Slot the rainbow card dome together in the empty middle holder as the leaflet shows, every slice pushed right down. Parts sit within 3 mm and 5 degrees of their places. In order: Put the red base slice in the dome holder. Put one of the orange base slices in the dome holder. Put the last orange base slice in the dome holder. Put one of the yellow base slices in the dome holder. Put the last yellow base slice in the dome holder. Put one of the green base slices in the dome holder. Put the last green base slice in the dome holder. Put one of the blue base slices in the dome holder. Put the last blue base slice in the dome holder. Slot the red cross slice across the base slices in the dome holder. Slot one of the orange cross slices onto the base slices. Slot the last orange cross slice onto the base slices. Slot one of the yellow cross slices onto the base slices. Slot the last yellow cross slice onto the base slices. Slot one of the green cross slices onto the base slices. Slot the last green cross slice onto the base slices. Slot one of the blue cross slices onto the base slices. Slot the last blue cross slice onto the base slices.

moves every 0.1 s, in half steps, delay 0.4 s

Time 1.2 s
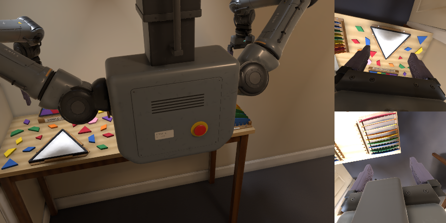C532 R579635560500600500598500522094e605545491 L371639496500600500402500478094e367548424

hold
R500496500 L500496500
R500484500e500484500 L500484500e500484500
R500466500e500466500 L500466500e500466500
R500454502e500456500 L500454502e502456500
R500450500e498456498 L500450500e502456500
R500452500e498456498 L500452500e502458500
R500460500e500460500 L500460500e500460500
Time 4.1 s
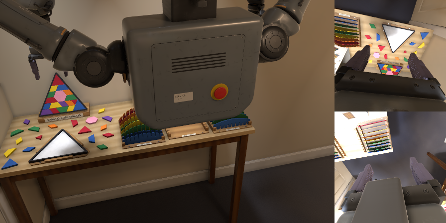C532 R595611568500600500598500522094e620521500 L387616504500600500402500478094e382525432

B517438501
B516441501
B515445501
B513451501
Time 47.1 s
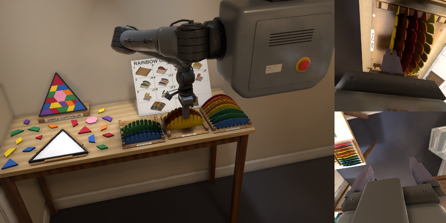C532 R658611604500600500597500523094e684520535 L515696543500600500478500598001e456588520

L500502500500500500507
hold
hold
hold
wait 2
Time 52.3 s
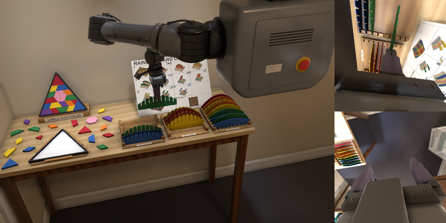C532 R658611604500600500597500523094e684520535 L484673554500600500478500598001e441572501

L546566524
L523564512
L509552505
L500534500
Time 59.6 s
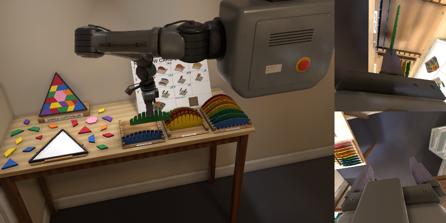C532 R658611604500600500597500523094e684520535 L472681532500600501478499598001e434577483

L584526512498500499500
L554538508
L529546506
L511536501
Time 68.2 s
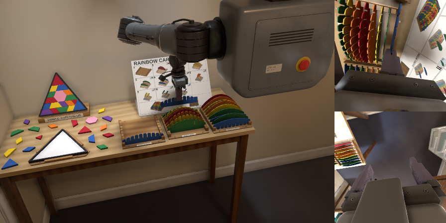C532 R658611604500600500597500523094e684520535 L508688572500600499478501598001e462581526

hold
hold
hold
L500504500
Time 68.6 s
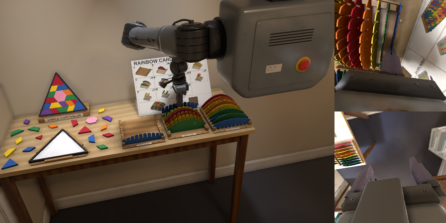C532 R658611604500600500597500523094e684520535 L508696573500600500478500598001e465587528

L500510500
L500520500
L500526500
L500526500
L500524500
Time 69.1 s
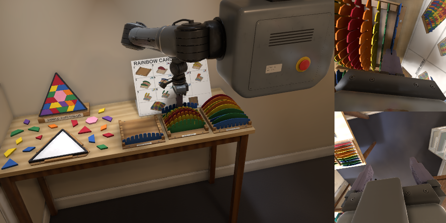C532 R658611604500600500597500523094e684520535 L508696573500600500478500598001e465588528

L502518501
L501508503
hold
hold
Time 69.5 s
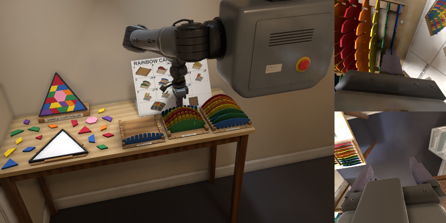C532 R658611604500600500597500523094e684520535 L508701573500600500478500598001e466591528

L500500500500500500510
L500500500500500500507
hold
hold
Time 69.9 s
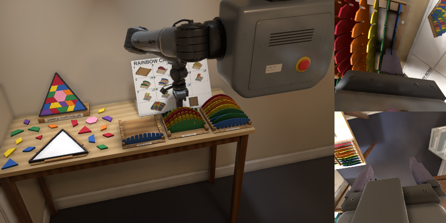C532 R658611604500600500597500523094e684520535 L508704573500600500478500598001e467592528

hold
hold
hold
hold
hold
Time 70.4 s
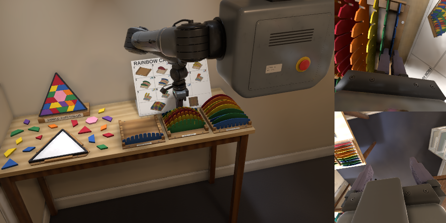C532 R658611604500600500597500523094e684520535 L508704573500600500478500598011e467592528

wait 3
L501490498
L501474498e493478501
L499448502
L497430501500500500504
L493436492
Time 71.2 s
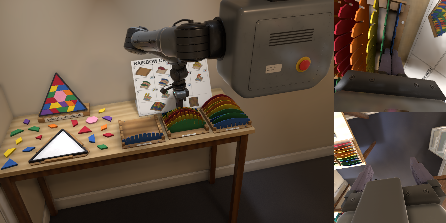C532 R658611604500600500597500523094e684520535 L508704573500600500478500598006e467592528

L483456480
L462478456
L443494432
L428500413e430484426
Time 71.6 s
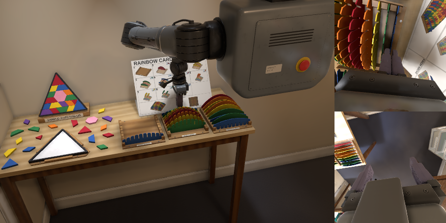C532 R658611604500600500597500523094e684520535 L508693573500600500478500598006e464586528

L421500405
L417500403
L417502399
L417502399
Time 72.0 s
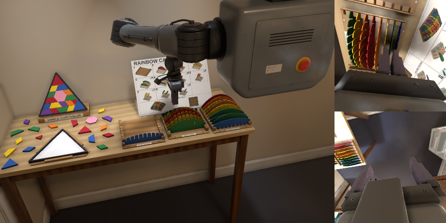C532 R658611604500600500597500523094e684520535 L502687565500600500478500598010e454582519

L419502404
L427504415
L440510428
L460532452
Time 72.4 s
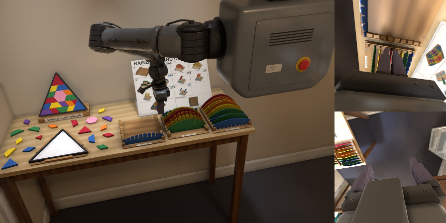C532 R658611604500600500597500523094e684520535 L482687541500600500478500598010e439579496

L476554472
L490562488
L499558497
L500540500
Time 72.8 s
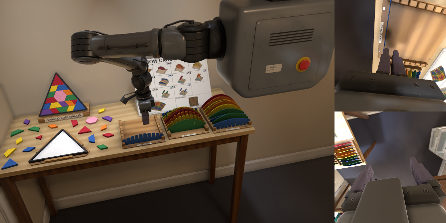C532 R658611604500600500597500523094e684520535 L468688524500600500478500598010e432578471

L500520500
L500508500
hold
hold
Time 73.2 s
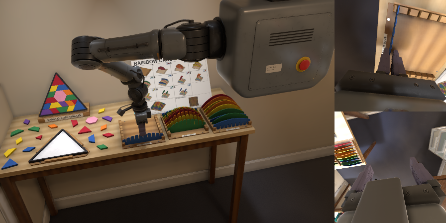C532 R658611604500600500597500523094e684520535 L463701518500600500478500598010e432582472

hold
L500500500500500500490
hold
hold
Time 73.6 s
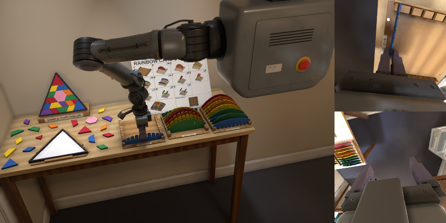C532 R658611604500600500597500523094e684520535 L463703518500600500478500598010e432584473

hold
hold
hold
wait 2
L499488502
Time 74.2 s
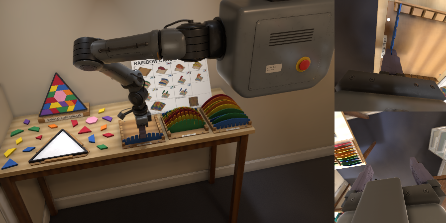C532 R658611604500600500597500523094e684520535 L463704518500600500478500598001e432584473

L499474502
L499454502
L504440502
L518450505
L538472509
L569488520
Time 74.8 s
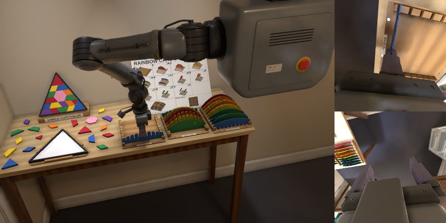C532 R658611604500600500597500523094e684520535 L463701518500600500478500598001e432583472

L596498527
L612500531e525514608
L619500532
L616500533
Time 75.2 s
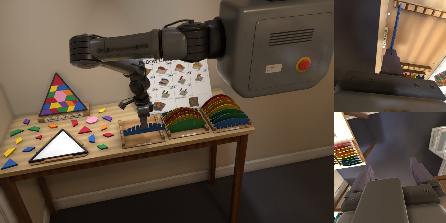C532 R658611604500600500597500523094e684520535 L467691520500600500478500598001e432580470

L615500530
L601500527e560518597
L581502522e555512576
L552514513
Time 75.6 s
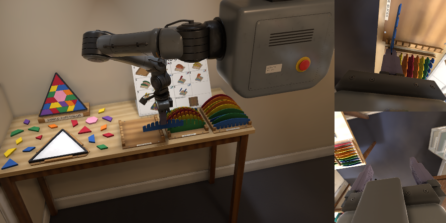C532 R658611604500600500597500523094e684520535 L491690526500600500478500598001e437584492

L529526508
L512526504
L502518501
hold
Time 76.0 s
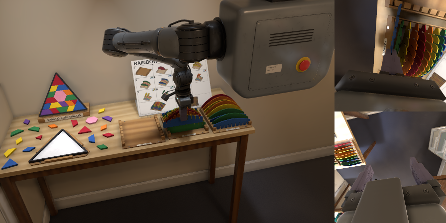C532 R658611604500600500597500523094e684520535 L513690532500600500478500598001e450588513

L500502500
hold
hold
L498504499
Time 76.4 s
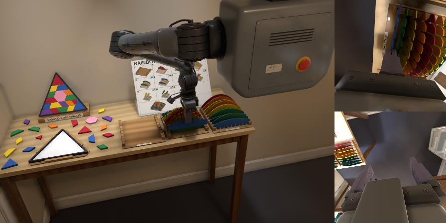C532 R658611604500600500597500523094e684520535 L517695533500600500478500598001e454592516

L497512501
L500520500
L501526498
L501528498
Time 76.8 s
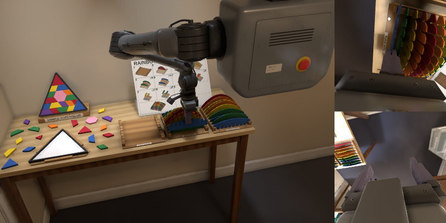C532 R658611604500600500597500523094e684520535 L517696533500600500478500598001e454592516

L500524500
L500516500
L500508500
hold
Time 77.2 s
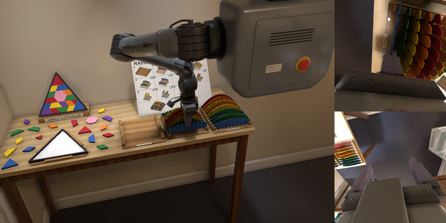C532 R658611604500600500597500523094e684520535 L517701533500600500478500598001e455594516

hold
L500502500500500500510
L500502500500500500507
hold
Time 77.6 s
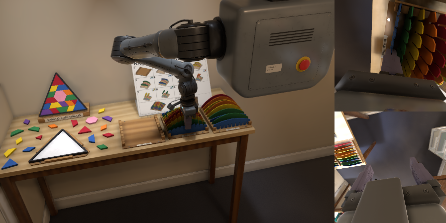C532 R658611604500600500597500523094e684520535 L517704533500600500478500598001e455597516

hold
hold
hold
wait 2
L500490500
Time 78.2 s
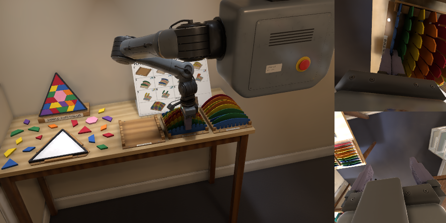C532 R658611604500600500597500523094e684520535 L517704533500600500478500598006e455597516

L500474500
L499450502
L501430503500500500504e488454505
L507430508
L518444523
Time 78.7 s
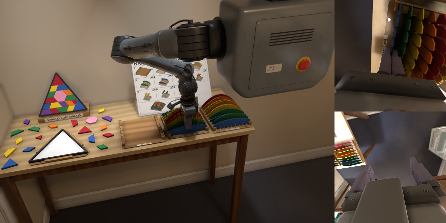C532 R658611604500600500597500523094e684520535 L517702533500600500478500598006e455596516

L540468545
L558488571
L573498585
L578500592
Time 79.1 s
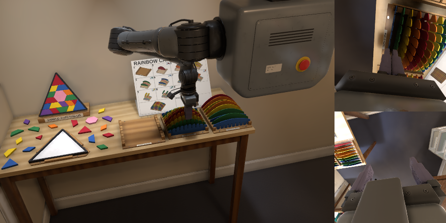C532 R658611604500600500597500523094e684520535 L518688535500600500478500598006e454588517

L579500595e593500559
L581500596e597498552
L581500596e601502543
L578500592e603502535
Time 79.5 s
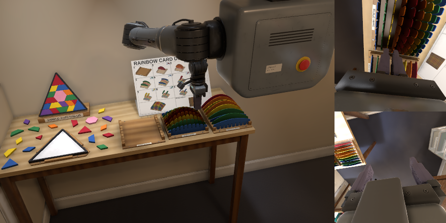C532 R658611604500600500597500523094e684520535 L531685551500600500478500598010e465587528

L571500584e602496530
L561500574e592502518
L540500552e565502509
L525504531
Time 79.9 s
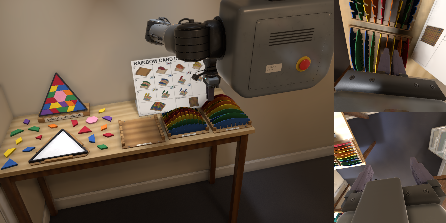C532 R658611604500600500597500523094e684520536 L549685572500600499478501598010e487588540

L509522514
L503534504
L500530500
L500518500
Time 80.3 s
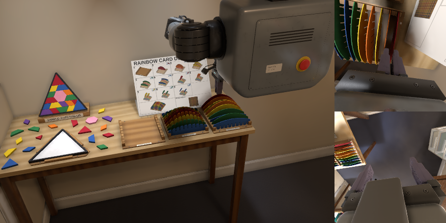C532 R658611604500600500597500523094e684520535 L561685586500600500478500598010e507588545

L500510500
hold
hold
hold
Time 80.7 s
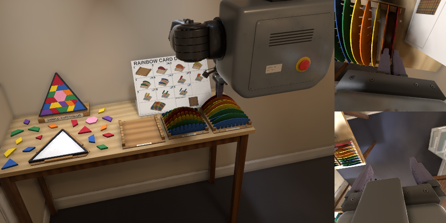C532 R658611604500600500597500523094e684520535 L562691587500600500478500598010e511591544

L499500502500500500490
hold
hold
hold
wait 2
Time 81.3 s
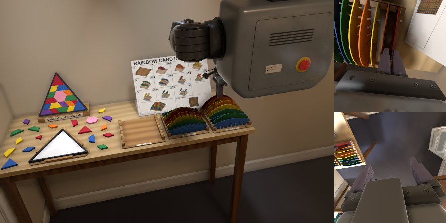C532 R658611604500600500597500523094e684520535 L562692587500600500478500598010e512592544

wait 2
L501488498
L501474498
L500446500
L498422499e479444505
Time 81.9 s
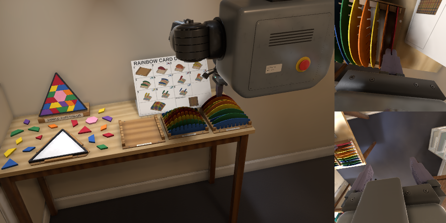C532 R658611604500600500597500523094e684520535 L562692587500600500478500598002e512592544

L495408497498504499500e482414509
L490410493498510499500e479408505
L466432478499528502500
L445458463499548502500
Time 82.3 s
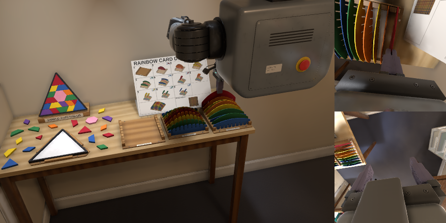C532 R658611604500600500597500523094e684520535 L562683587500600501478500598002e510588545

L426480448498566499500
L414494440498578499500
L409500437500584500500
L409500437500584500500
